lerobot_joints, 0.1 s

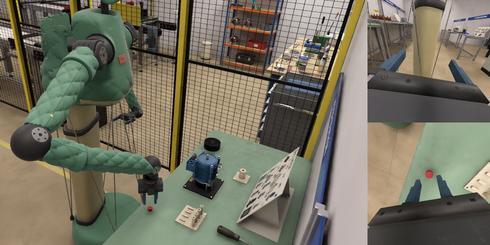R joints 7 78 -51 123 -127 62 118, 416 -463 63, -1 0 -100, 94 34 0, 40. L joints -52 50 -14 98 122 -89 29, -27 353 -3, -38 -92 3, -92 37 -10, 110. Torso joints 911. Base. Camera 656 -1449 1036, -10 88 -47, 99 15 7
{"right_j1.pos": 6.7, "right_j2.pos": 78.3, "right_j3.pos": -51.4, "right_j4.pos": 122.7, "right_j5.pos": -127.4, "right_j6.pos": 62.1, "right_j7.pos": 118.4, "right_grip.pos": 36, "left_j1.pos": -52.5, "left_j2.pos": 50.0, "left_j3.pos": -14.0, "left_j4.pos": 98.4, "left_j5.pos": 122.0, "left_j6.pos": -88.7, "left_j7.pos": 29.1, "left_grip.pos": 100, "t1.pos": 911.0, "forward.pos": 0.0, "left.pos": 0.0, "turn_left.pos": 0.0}

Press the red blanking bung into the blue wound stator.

{"right_j1.pos": 6.7, "right_j2.pos": 78.2, "right_j3.pos": -51.4, "right_j4.pos": 122.7, "right_j5.pos": -127.4, "right_j6.pos": 62.2, "right_j7.pos": 118.4, "right_grip.pos": 36, "left_j1.pos": -52.5, "left_j2.pos": 50.0, "left_j3.pos": -14.0, "left_j4.pos": 98.4, "left_j5.pos": 122.0, "left_j6.pos": -88.7, "left_j7.pos": 29.1, "left_grip.pos": 100, "t1.pos": 911.0, "forward.pos": 0.0, "left.pos": 0.0, "turn_left.pos": 0.0}
